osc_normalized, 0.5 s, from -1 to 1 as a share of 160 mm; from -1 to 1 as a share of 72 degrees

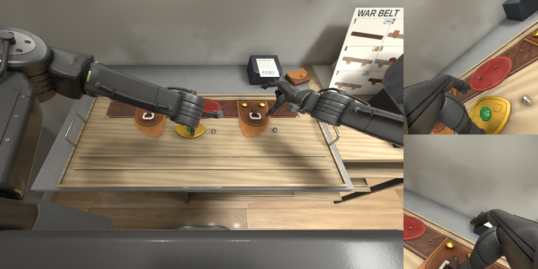R 533 -218 110, 26 45 -85, 95 2 30, 81, tips 13 -11 103, 20 89 104, 6 89 105, -8 34 55, -18 33 50. L 476 39 68, 0 0 -100, -98 -22 0, 81, tips 13 11 103, 20 -89 104, 5 -89 105, -9 -33 56, -18 -32 50. Base. Head 0 58. Camera 123 -2 552, 53 0 -85, 0 -100 0

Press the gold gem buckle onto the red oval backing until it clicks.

[0.000, 0.000, 0.000, 0.000, 0.000, 0.000, -1.00, 0.000, 0.000, 0.000, 0.000, 0.000, 0.000, 0.002, 0.006, -0.004, 0.000, 0.000, 0.000, 0.000, 0.000, 0.000, 0.002, -0.005, -0.196, 0.000, 0.000, 0.000, -1.00, 0.000, 0.000, 0.000, 0.000, 0.000, 0.000, 0.000, 0.000, 0.000, 0.000, 0.000, 0.000, 0.000, 0.000, 0.000, 0.000, 0.000, 0.000, 0.000, 0.000]
